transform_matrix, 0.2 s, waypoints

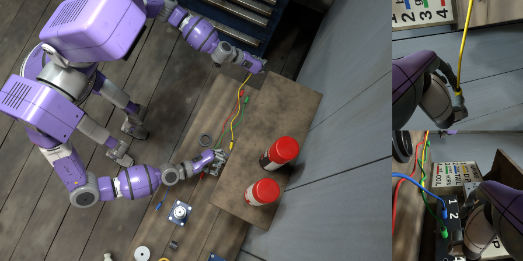R 577 -25 79, 86 13 -49, 7 92 38, 13, tips 17 28 106, 18 67 108, 6 44 74, -10 40 66. L 544 473 46, 36 78 -52, -91 41 0, 2, tips 19 -33 107, 21 -55 109, 6 -45 62, -11 -43 56. Base. Camera 538 -286 1320, -9 26 -96, 90 43 3
right matrix: -0.501 0.070 0.863 0.577 0.360 0.923 0.135 -0.025 -0.787 0.378 -0.488 0.079; gripper: 0.013; thumb: 0.017 0.028 0.106; index: 0.018 0.067 0.108; middle: 0.006 0.044 0.074; ring: -0.010 0.040 0.066
left matrix: -0.211 -0.910 0.357 0.544 -0.471 0.415 0.779 0.473 -0.857 -0.004 -0.516 0.046; gripper: 0.002; thumb: 0.019 -0.033 0.107; index: 0.021 -0.055 0.109; middle: 0.006 -0.045 0.062; ring: -0.011 -0.043 0.056
base: 0.000 0.000 0.000

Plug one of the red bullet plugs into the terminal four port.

right matrix: -0.432 0.340 0.835 0.568 0.426 0.893 -0.143 -0.042 -0.795 0.293 -0.531 0.074; thumb: 0.017 0.027 0.106; index: 0.017 0.068 0.108
left matrix: -0.214 -0.908 0.361 0.544 -0.470 0.420 0.777 0.474 -0.856 -0.003 -0.516 0.046; gripper: 0.000; thumb: 0.020 -0.042 0.102; index: 0.021 -0.042 0.100; ring: -0.011 -0.043 0.055
